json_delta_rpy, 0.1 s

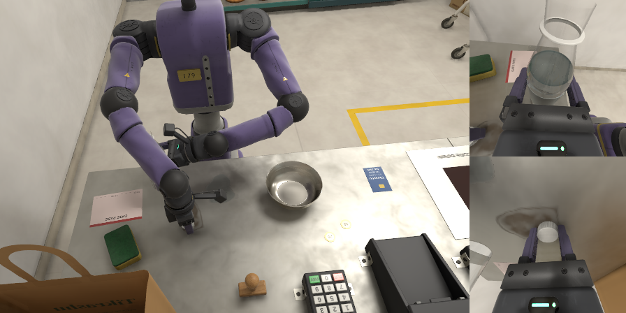R 448 -59 15, 0 0 -100, 97 25 0, 32. L 301 -136 117, -7 -96 -26, -100 7 0, 60. Camera 869 67 766, -64 2 -76, 8 100 -5

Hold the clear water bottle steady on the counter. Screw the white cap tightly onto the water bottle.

{"right": {"position": {"x": -0.2, "y": -0.7, "z": 10.0}, "grip": 0.36}, "left": {"grip": 0.77}}
